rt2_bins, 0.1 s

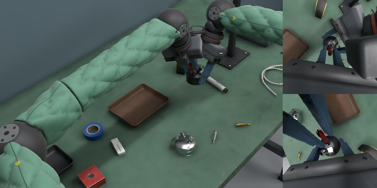R 969 -34 99, -19 40 -90, 90 44 0, 59. L 954 -14 146, 25 -33 -91, -36 -91 23, 21. Camera 41 231 863, 75 -7 -66, -14 -99 -6

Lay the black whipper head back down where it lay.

0 128 128 128 128 128 128 132 128 128 128 129 127 123 207
